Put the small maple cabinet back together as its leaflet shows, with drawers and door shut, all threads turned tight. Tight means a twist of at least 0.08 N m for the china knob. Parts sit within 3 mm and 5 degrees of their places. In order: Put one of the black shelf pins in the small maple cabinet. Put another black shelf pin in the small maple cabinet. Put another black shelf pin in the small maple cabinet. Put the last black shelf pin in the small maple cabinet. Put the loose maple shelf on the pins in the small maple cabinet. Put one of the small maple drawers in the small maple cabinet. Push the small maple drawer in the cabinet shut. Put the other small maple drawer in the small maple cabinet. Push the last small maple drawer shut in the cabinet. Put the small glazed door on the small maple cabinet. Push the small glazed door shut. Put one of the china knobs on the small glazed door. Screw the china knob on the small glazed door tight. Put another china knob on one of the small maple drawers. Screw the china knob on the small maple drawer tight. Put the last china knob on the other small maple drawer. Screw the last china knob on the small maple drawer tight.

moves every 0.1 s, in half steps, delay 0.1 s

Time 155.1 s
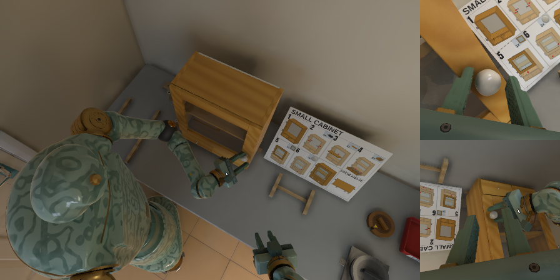C565 R537713269488573567401498485030e491713201 L531745341579515560536568436042e450739371

L497496503
L497496500
L496496498
L496498498
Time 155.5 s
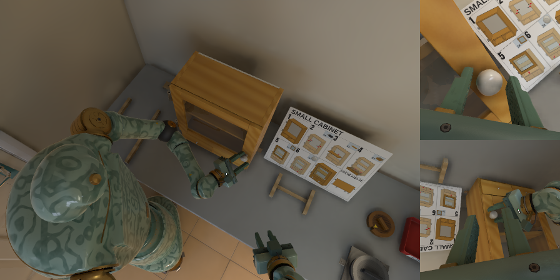C565 R537712269488574567401498485030e491713201 L531745341579514560537567436043e450740371

L497500497
hold
hold
hold
hold
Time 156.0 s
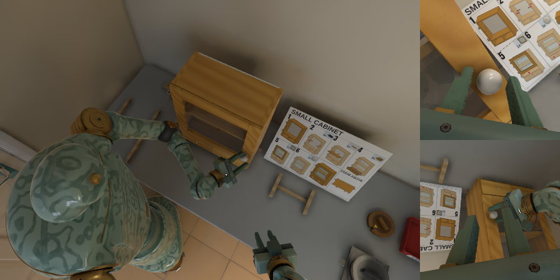C565 R537713269488574567401498485030e491713201 L531745341579514560537567436043e449740370

L500498500469494477500
L501498502440488452500e485520489
L500500503430486444500
L500500503430488444500
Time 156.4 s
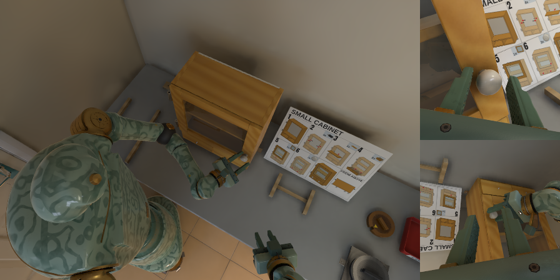C565 R537713269488574567401498485030e491713201 L531744341578514560553535423043e448742369

L498498501430488444500
L498498501430486444500
L500498500427486444500e479520479
L499498498434488449500
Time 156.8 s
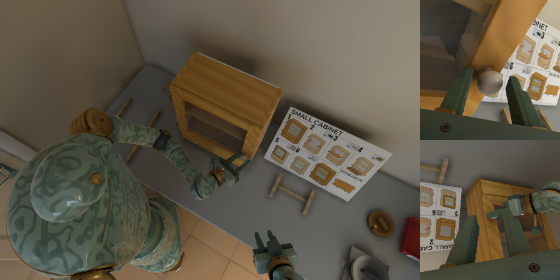C565 R537712269488574567401498485030e491713201 L531744342578514561562467428043e442748364

L497500500461492468500
L497500500487498488500
L500498500499500498500
hold
